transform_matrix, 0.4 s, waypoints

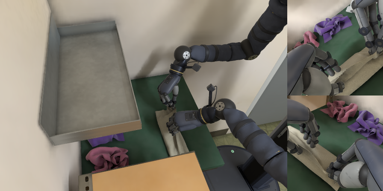R 436 -225 73, -11 39 -91, 96 27 -1, 0, tips 15 44 124, 23 48 125, 7 45 124, -13 47 122, -28 49 109. L 452 -131 61, 13 -19 -97, -95 26 -17, 18, tips 15 -30 124, 21 -64 126, 4 -64 125, -13 -64 122, -27 -66 110. Camera 713 286 818, -18 -62 -76, -96 28 -1
right matrix: -0.244 0.963 -0.114 0.436 0.881 0.269 0.390 -0.225 0.406 -0.005 -0.914 0.073; gripper: 0.000; thumb: 0.015 0.044 0.124; index: 0.023 0.048 0.125; middle: 0.007 0.045 0.124; ring: -0.013 0.047 0.122; little: -0.028 0.049 0.109
left matrix: -0.284 -0.950 0.127 0.452 -0.948 0.259 -0.188 -0.131 0.145 -0.174 -0.974 0.061; gripper: 0.018; thumb: 0.015 -0.030 0.124; index: 0.021 -0.064 0.126; middle: 0.004 -0.064 0.125; ring: -0.013 -0.064 0.122; little: -0.027 -0.066 0.110

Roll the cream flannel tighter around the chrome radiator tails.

right matrix: -0.244 0.963 -0.114 0.436 0.880 0.269 0.391 -0.225 0.407 -0.005 -0.913 0.073; thumb: 0.019 0.078 0.105; index: 0.018 0.029 0.116; middle: 0.005 0.038 0.120; ring: -0.013 0.048 0.122; little: -0.027 0.049 0.109
left matrix: -0.311 -0.949 0.050 0.449 -0.934 0.296 -0.202 -0.137 0.177 -0.110 -0.978 0.062; gripper: 0.019; ring: -0.013 -0.065 0.122; little: -0.027 -0.067 0.110
